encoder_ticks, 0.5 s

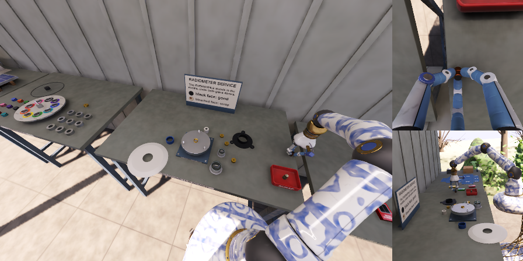R joints 43 49 33 79 -28 61 -66, 567 -216 28, -1 0 -100, 49 87 0, 12, tips 0 -13 147, 13 8 147, -12 7 147. Torso joints 500. Base. Head 17 48. Camera 15 173 673, 64 19 -74, 29 -96 0
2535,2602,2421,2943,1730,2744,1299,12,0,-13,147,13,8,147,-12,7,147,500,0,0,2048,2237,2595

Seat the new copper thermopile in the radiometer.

2539,2577,2436,2947,1737,2767,1304,0,0,-8,144,6,4,143,-4,2,142,500,0,0,2048,2235,2595
